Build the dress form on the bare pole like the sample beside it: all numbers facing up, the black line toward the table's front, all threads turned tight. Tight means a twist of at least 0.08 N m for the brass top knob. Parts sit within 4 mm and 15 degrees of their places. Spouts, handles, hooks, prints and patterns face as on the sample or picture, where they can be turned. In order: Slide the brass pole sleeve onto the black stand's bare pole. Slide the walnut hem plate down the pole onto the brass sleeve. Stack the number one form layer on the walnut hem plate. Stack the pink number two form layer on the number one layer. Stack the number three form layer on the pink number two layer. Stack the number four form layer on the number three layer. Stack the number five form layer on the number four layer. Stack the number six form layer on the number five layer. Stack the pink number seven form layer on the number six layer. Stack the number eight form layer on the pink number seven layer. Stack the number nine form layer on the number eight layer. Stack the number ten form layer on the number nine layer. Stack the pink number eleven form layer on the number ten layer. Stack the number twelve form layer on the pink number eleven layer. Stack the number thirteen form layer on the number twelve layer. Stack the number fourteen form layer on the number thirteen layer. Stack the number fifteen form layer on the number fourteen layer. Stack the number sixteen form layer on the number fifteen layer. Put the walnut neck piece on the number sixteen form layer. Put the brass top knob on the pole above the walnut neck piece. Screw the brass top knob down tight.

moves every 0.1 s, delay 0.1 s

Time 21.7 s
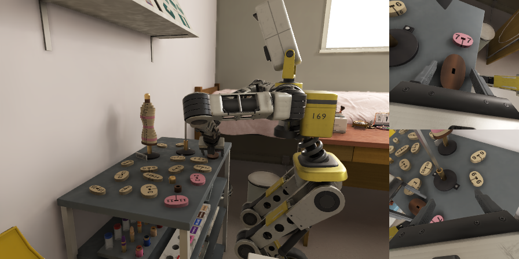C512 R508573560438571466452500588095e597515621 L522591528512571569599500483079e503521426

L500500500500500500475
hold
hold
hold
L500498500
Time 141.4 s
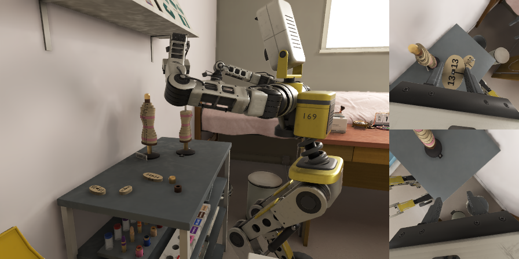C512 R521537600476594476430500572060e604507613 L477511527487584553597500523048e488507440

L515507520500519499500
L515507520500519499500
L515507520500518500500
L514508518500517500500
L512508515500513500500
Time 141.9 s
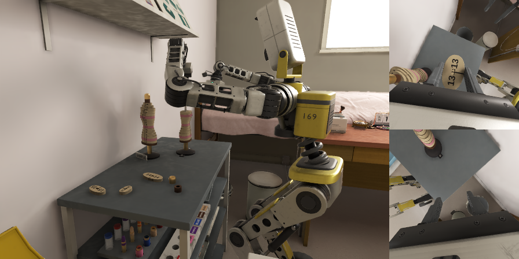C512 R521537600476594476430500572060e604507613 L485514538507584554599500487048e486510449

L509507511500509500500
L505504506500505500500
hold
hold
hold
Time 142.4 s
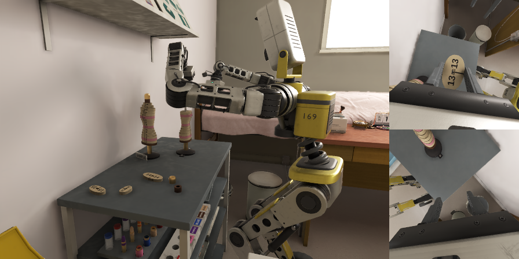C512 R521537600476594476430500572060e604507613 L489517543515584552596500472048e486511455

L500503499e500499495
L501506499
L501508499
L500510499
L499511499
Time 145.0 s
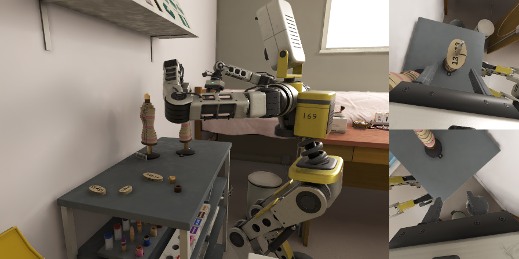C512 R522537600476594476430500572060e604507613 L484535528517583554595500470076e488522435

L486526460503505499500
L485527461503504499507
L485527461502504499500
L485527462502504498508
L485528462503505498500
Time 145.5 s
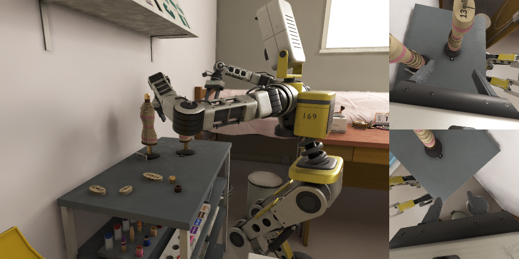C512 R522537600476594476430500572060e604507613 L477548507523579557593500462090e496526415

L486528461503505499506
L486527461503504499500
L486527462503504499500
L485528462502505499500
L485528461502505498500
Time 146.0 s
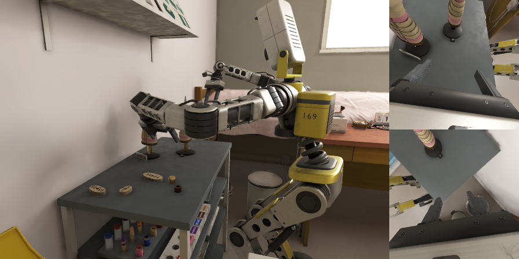C512 R522537600476594476430500572060e604507613 L469563486529575559589500455104e505526403

L486527462502504498500
L487525465502504499500
L489521471502504499500
L492516478502503499500
L496509488
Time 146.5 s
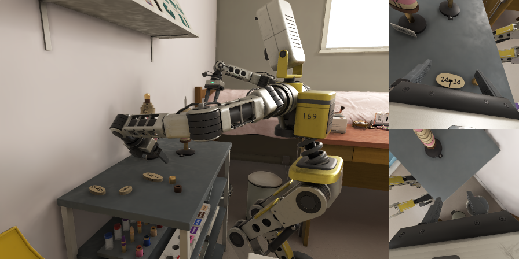C512 R521537600476594476430500572060e604507613 L461577465537571560585500448104e506528402

hold
hold
hold
L499510500
L499520501
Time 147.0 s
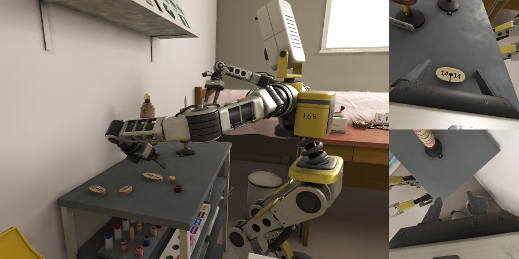C512 R522537600476594476430500572060e604507613 L461579463537571560585500447104e506528403

L500525501
L500523500
L500518500
L500513500e499500502
hold
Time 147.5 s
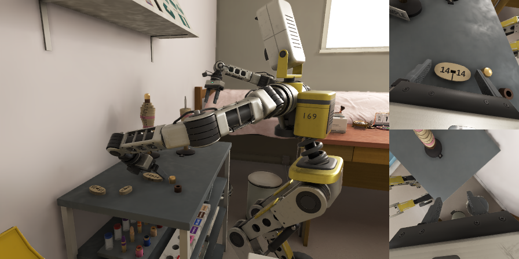C512 R521537600476594476430500572060e604507613 L461590464538571560585500447104e505532405

hold
hold
L500501500500500500483
hold
hold
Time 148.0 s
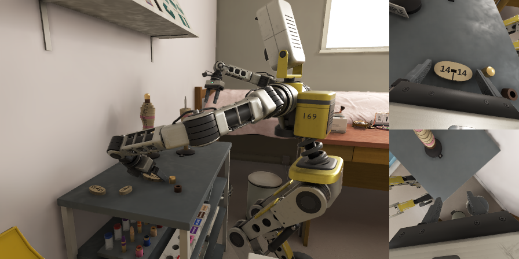C512 R522537600476594476430500572060e604507613 L461591463537571560585500447098e504531405

hold
L501493501
L501481502500498500500
L501468505500494500500
L501460508500488500500
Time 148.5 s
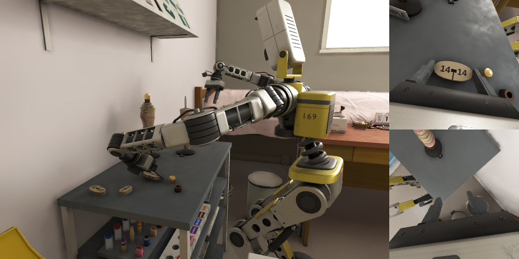C512 R521537600476594476430500572060e604507613 L461588464537571560585500448089e505530404

L502457512500484500500
L503458515500482500500
L503460517500481500500
L503462517500481500500
L504464519501482500500
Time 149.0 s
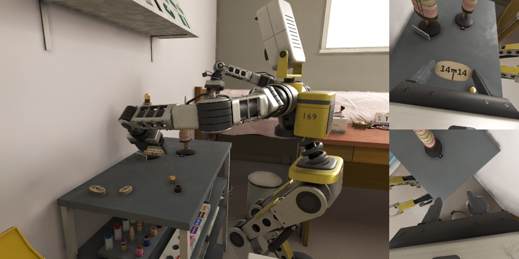C512 R521537600476594476430500572060e604507613 L462566471518571568597500475089e513519395

L505464521501482500500
L506465522500482499500
L507466523500482499500
L508468524500482500500
L509469524500481500500
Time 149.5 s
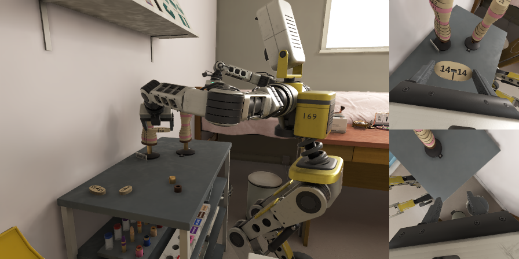C512 R522537600476594476430500572060e604507613 L465547482494571570600500508089e518514392

L510469525501481499500
L510470526501482499500
L510471527500482500500
L510472527500481500500
L510473527500481499500e462511544
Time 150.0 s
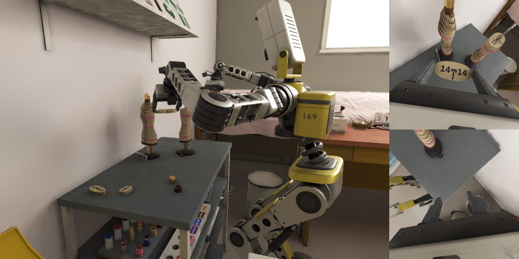C512 R522537600476594476430500572060e604507613 L470530496471571564591501541089e509520398

L510475528501481499500
L511476530501481500500
L512479531500481500500
Re500501500 L512482532500481500500e478480561
L513486534500482500500e487471555
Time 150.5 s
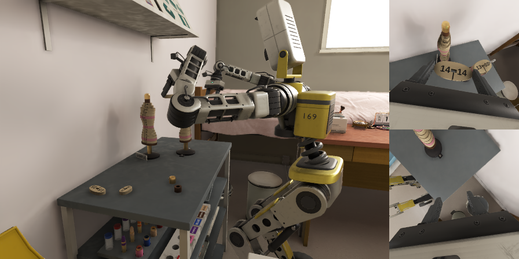C512 R521537600476594477430500572060e604507613 L476517511451571550571500570089e490520427

L514491535500482500500e494466551
L515497535500482500500e500465549
L514503535500482500500e505466546
L513506533500483500500e508470542
L511508529501486500500e510477537
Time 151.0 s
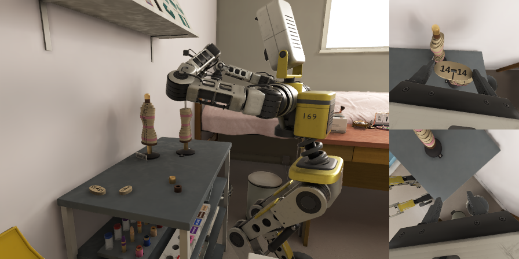C512 R522537600476594476430500572060e604507613 L483513530436571531544501590089e488503455

L509509523501489500500e510481528
L505507514500493500500e508486517
L502503506
hold
hold
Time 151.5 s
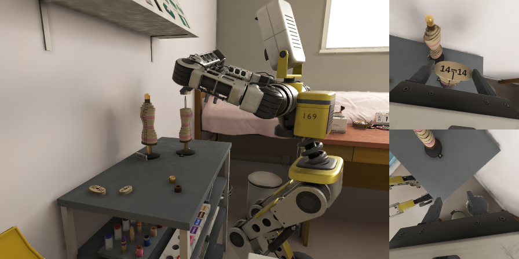C512 R522537600476594476430500572060e604507613 L487517541432570519527501596089e492494468

hold
L499503500
L499506501501501500500e500498496
L499508501e501496496
L499508500e501496497
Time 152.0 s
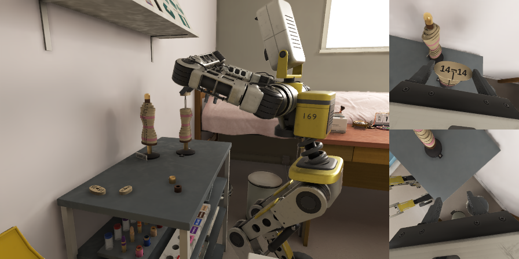C512 R522537600476594476430500572060e604507613 L487519541432570520528500596089e492494467

L500509500e501497499
L500510500e501497498
L500513500e501497498
L500515499e500500499
L501520500
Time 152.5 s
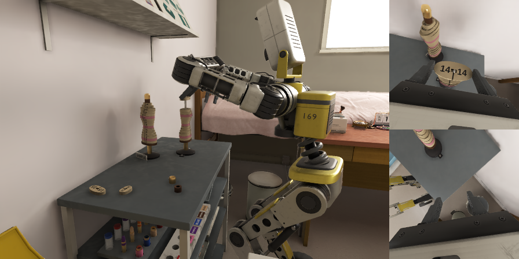C512 R522537600476594476430500572060e604507613 L486524541432570520528500596089e492492465

L500525500
L500522500
L500516500
L500509500
hold
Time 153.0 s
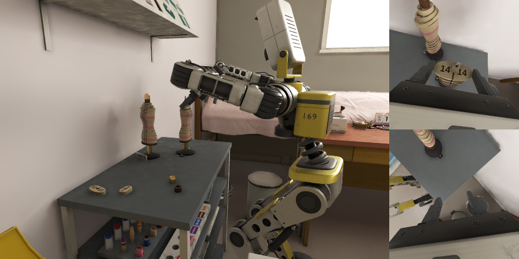C512 R522537600476594476430500572060e604507613 L487535541432570520528500596089e490497466

hold
L500501500499500499521
hold
L500500500500500500500
hold
L505496496
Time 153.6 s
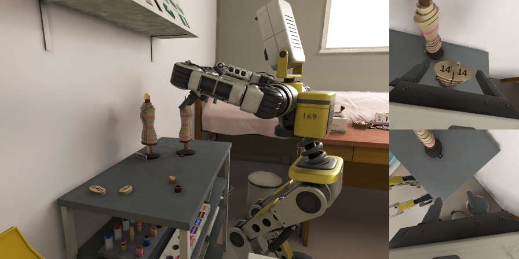C512 R521537600476594476430500572060e604507613 L487535541432571520528500596110e490497466

L516491489e505484495
L520487478500501499500e505478484
L515487466500502499500e502484470
L503491456499502498500e502487454
L493495451499503497500e502497441
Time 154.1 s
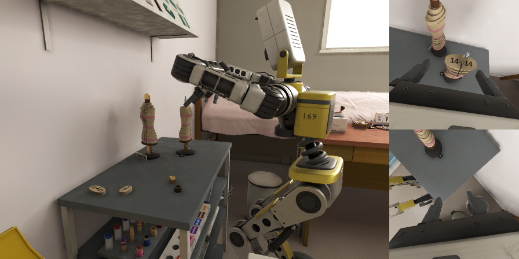C512 R522537600476594476430500572060e604507613 L493530532433571521530500595110e492490459

L485498450499503497496e502511435
L479503450499503497500e505522434
L475507453499503498492
L473509455499503498500
L471513457498503498491
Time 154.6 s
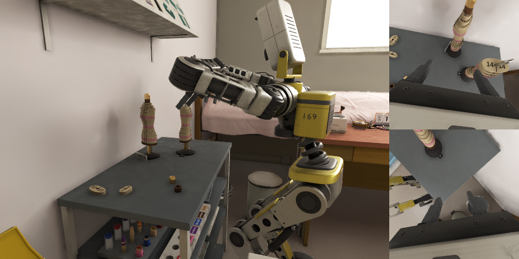C512 R521537600476594476430500572060e604507613 L485530506437574524535499594098e495497425

L468516459498503498500
L466518461499503497492
L465520464499503497500
L465522466499503498491
L464523467498503498500
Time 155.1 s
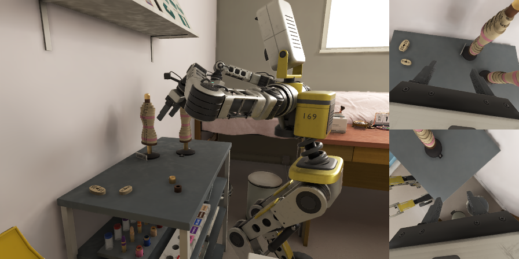C512 R522537600476594476430500572060e604507613 L468539484443578526541499591081e508514400

L464524468498503498492
L465525468499503498500
L465526468499504498494
L465526469498504498500
L465527470498503497500
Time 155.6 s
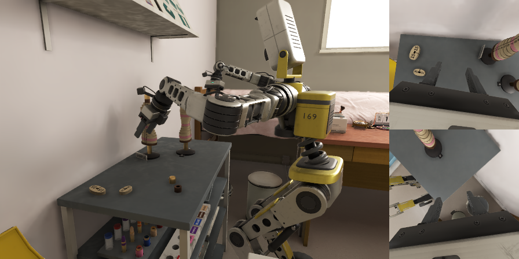C512 R522537600476594476430500572060e604507613 L449552466448581528547500588058e517520392

L465527469499503497500
L465527469499503498500
L465528470498503498500
L466528471498503498500
L467528471498503498500
